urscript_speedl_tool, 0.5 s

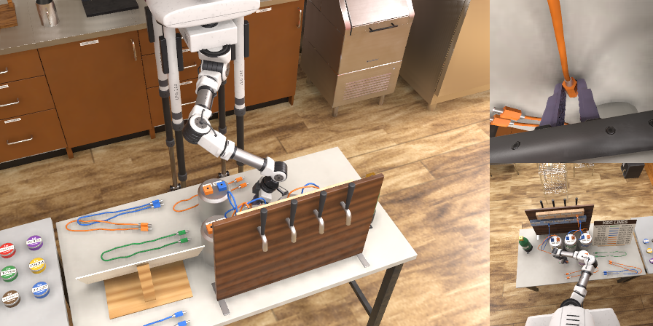R 54 1691 1437, -43 90 1, -3 0 -100, 18. Base. Camera 2450, 1 71 71, 100 -1 0

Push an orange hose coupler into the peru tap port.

speedl(in_tool([-0.036, -0.034, -0.177, -0.07, 0.10, -0.28]), a=5)
rq_move(254)
set_base([0.000, 0.000, 0.000])
